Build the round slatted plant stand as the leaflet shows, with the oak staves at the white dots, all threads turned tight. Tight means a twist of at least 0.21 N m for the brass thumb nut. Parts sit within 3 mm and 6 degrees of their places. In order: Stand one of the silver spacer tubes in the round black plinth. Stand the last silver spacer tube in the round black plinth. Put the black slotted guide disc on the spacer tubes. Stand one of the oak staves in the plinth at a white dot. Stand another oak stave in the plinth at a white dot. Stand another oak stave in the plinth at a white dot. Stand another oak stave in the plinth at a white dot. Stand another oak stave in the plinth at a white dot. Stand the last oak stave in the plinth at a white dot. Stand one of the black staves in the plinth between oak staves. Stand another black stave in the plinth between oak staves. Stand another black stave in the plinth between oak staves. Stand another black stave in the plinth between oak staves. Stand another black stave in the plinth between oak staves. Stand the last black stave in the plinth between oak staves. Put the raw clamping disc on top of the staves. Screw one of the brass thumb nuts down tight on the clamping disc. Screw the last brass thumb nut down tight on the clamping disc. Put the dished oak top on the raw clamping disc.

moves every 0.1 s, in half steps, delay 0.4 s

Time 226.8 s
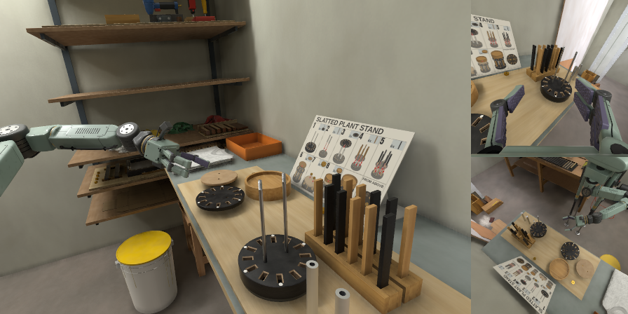C517 R466558420583532455460479411084e325534450

hold
hold
hold
Re500520508
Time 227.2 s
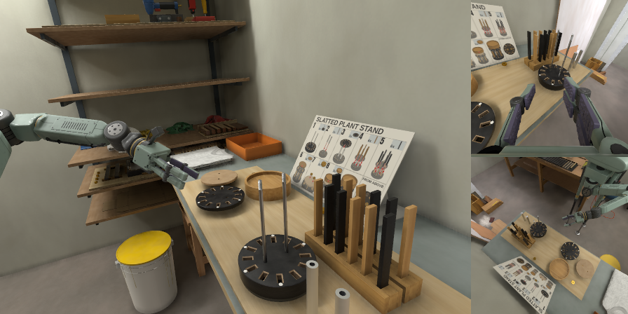C517 R461562415581542458461485409047e322523445

Re498532513
Re496538514
hold
Re500516506
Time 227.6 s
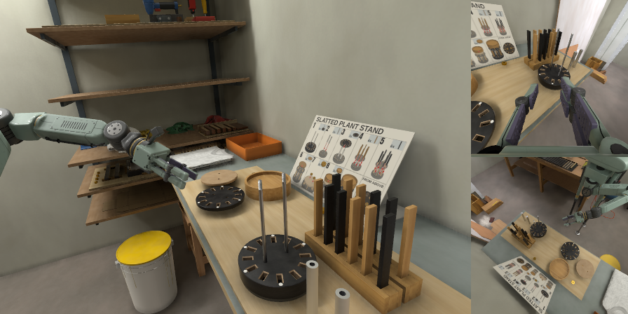C517 R461562415580543459461485409040e322523444

hold
hold
hold
B500499500
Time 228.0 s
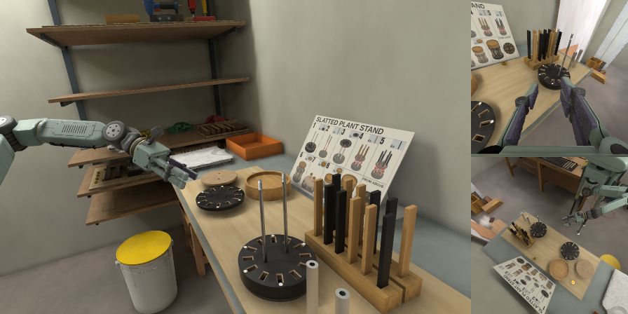C517 R461562415580543458461485409040e322529447

B501495500
B501489500
B502484500
B502479501
B503474501
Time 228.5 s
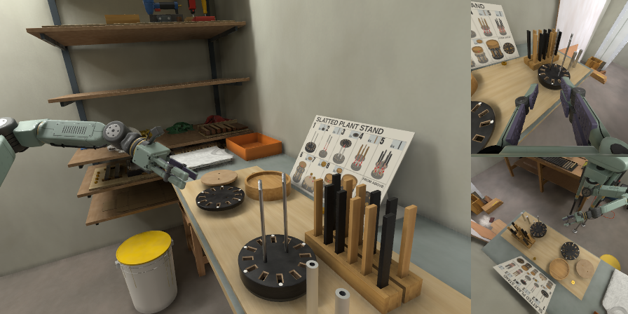C517 R461562415580543458461485409040e322530447

B503470501
B504465501
B504462501
B505460501
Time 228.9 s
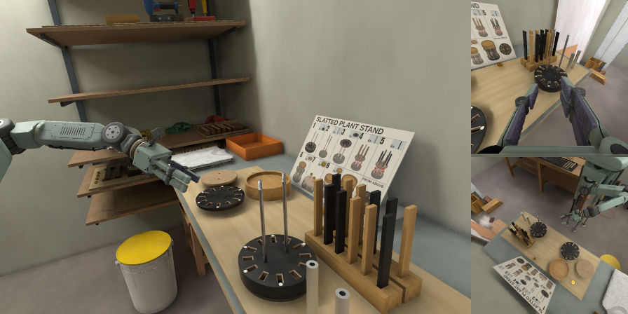C517 R463562408580543459461485409040e324530441

B505458501
B505457501
B505456501
B505455501
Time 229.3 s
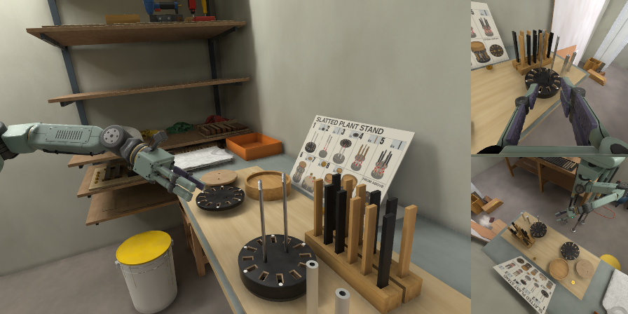C517 R469562395581543459461485409040e329530428

B505455501
B505457501
B505460501
B504463501
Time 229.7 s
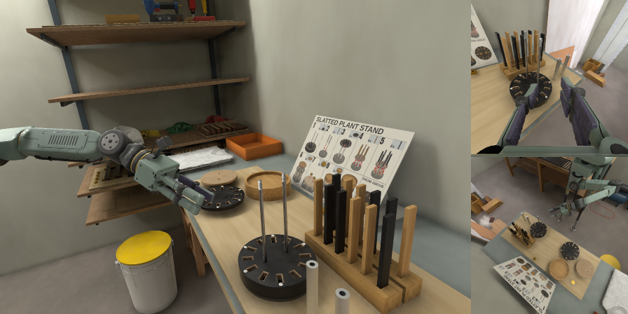C517 R475562378581543459462485409040e335530412

B504465501
B503468501
B503473501
B503478500
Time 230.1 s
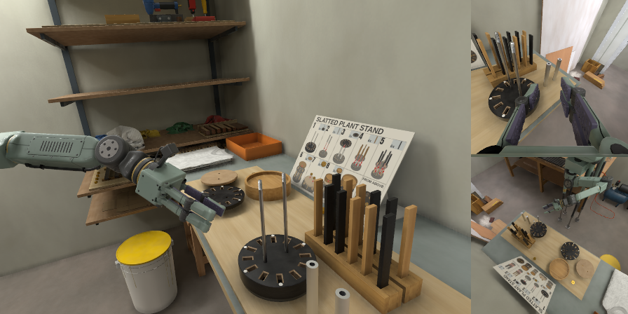C517 R482562362581543459462485409040e342530395

B502483500
B501487500
B501493500
hold
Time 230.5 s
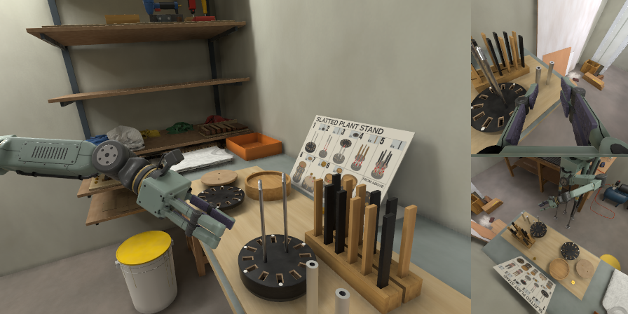C517 R486562351581543460462485409040e346530382

hold
hold
hold
hold
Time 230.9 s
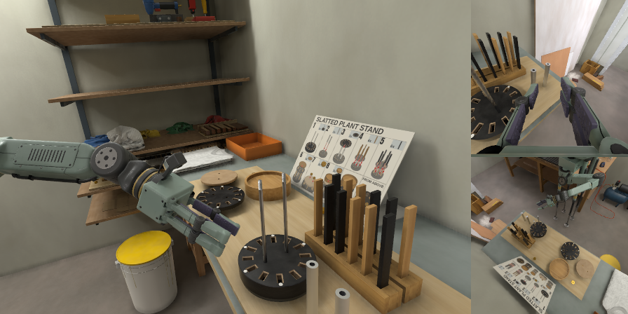C517 R488562346581543460462485409040e349530377

hold
hold
Re500518506
Re498538513
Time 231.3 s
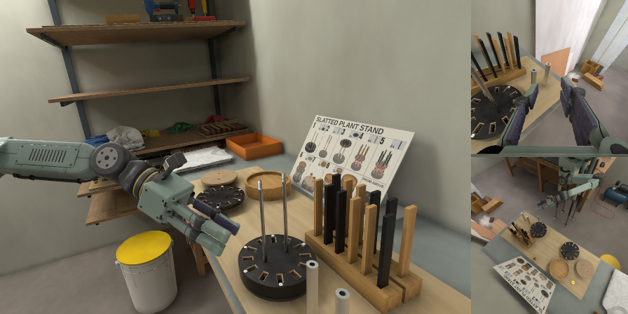C517 R488562347581543459462485409040e349530377

Re501550516
Re502558517
Re505566517
Re506570516
Re509568513
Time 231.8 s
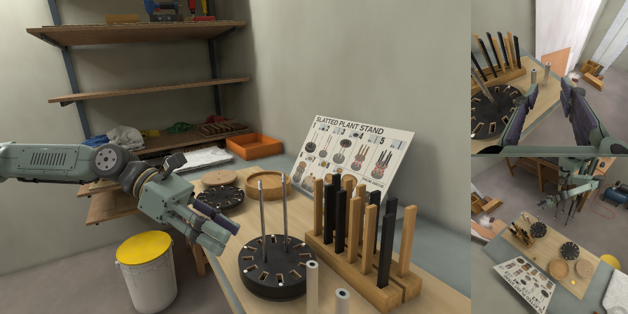C517 R488562347581543459462485409040e348533379

R511504501503500503500e522540512
R528510501508502506500e539502513
R548518502514502509500
R566524502519502512500
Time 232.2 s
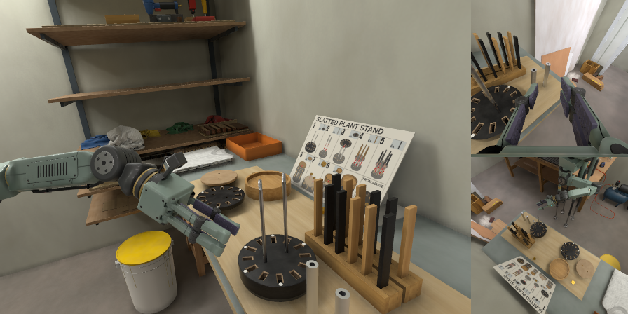C517 R488562347581543459462485409040e349546382

R571524503521502514500
R562522503518502514500
R549518504515500511500
R537514502512500508500
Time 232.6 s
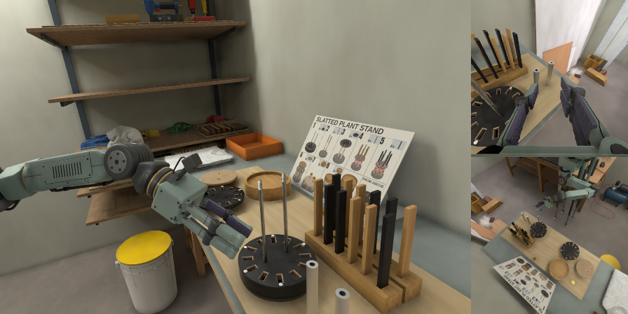C517 R495565347578549462462489408040e357549385

R533518500508500506500
R540530496508500506500
R537536493
R529534493
